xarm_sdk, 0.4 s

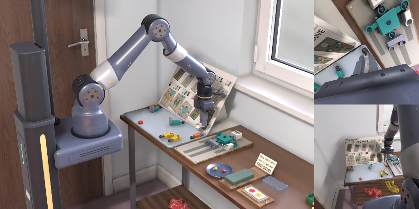R 576 -83 80, -1 1 -100, -26 -97 -1, 15. Base. Camera -629 -1614 1032, 48 77 -41, 85 -53 0
arm.set_servo_cartesian([575.8, -83.5, 80.0, -179.7, 0.6, -15.1])
arm.set_gripper_position(116)
base.move(0.0, 0.0, 0.0)

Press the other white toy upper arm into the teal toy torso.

arm.set_servo_cartesian([611.2, -129.0, 64.8, -179.9, 0.2, 0.2])
arm.set_gripper_position(0)
